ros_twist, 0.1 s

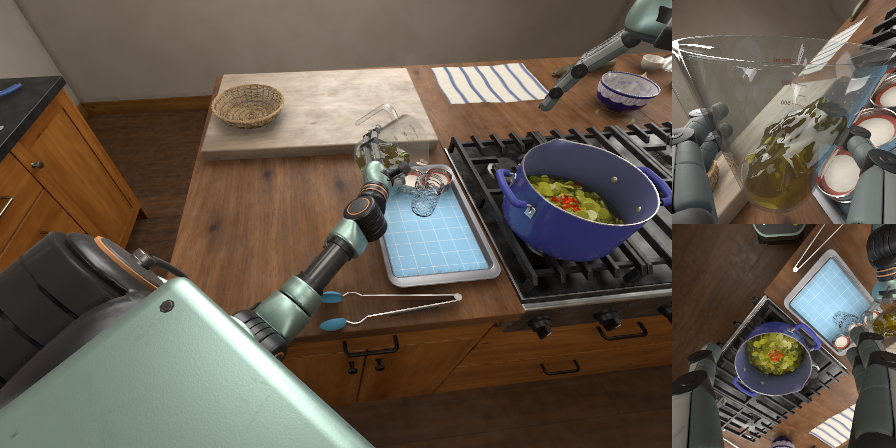R 626 11 410, 0 0 -100, 0 100 0, 126, tips 0 -75 146, 12 74 147, -12 74 147. L 702 355 139, 93 36 -4, 22 -65 -72, 107, tips 0 62 146, 12 -63 147, -12 -62 147. Camera 116 50 644, 50 40 -77, 63 -78 0

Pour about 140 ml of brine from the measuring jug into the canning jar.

right_twist: {linear: {x: 0.000, y: 0.000, z: 0.000}, angular: {x: 0.00, y: 0.00, z: 0.00}}
right_gripper: {position: 0.126}
right_thumb: {thumb_x: 0.000, thumb_y: 0.000, thumb_z: 0.000}
right_index: {index_x: 0.000, index_y: 0.000, index_z: 0.000}
right_middle: {middle_x: 0.000, middle_y: 0.000, middle_z: 0.000}
left_twist: {linear: {x: 0.000, y: 0.000, z: 0.000}, angular: {x: 0.00, y: 0.00, z: 0.00}}
left_gripper: {position: 0.092}
left_thumb: {thumb_x: 0.000, thumb_y: 0.000, thumb_z: 0.000}
left_index: {index_x: 0.000, index_y: 0.000, index_z: 0.000}
left_middle: {middle_x: 0.000, middle_y: 0.000, middle_z: 0.000}
